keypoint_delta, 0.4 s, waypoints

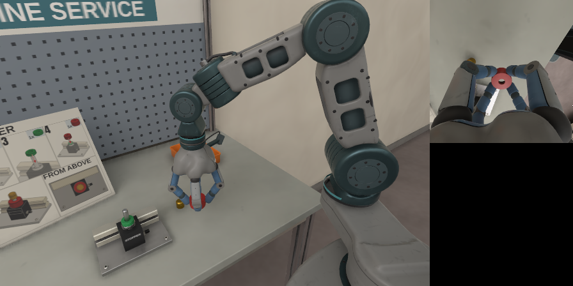R -62 428 505, -1 100 0, 7 0 -100, 34, tips 0 -25 156, 26 0 157, 0 28 157, -27 0 157. Base. Camera 515, -2 47 88, 100 4 0

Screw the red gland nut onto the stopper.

R460443485492500483514500517t500529482i455500467m500456469r545500467 B500500500
